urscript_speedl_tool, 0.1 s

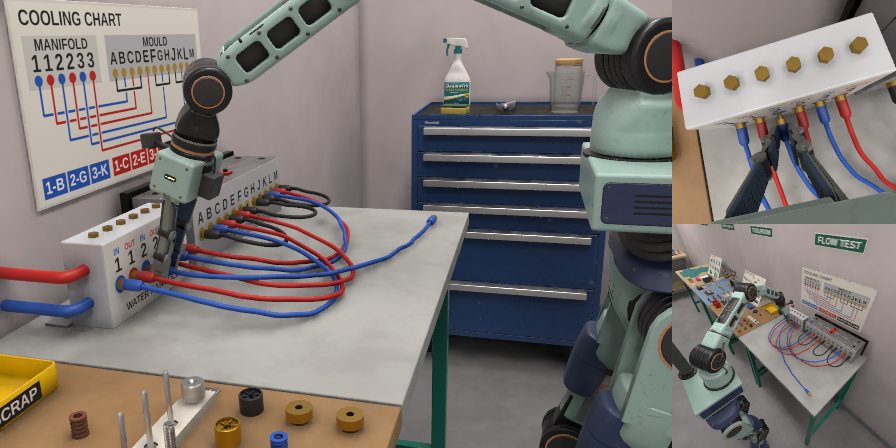R -270 323 947, -33 94 11, 29 -1 96, 16. Base. Camera 398, -1 28 96, 100 3 0

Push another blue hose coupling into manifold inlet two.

speedl(in_tool([0.028, -0.003, 0.002, 0.02, 0.02, 0.00]), a=5)
rq_move(255)
set_base([0.000, 0.000, 0.00])
